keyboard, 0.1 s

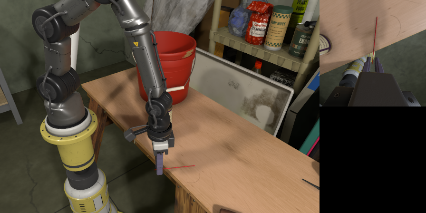R 1 590 506, 0 100 0, 14 0 -99, 12. Camera 615, 0 58 82, 100 -1 0

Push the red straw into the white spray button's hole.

> d1 f2
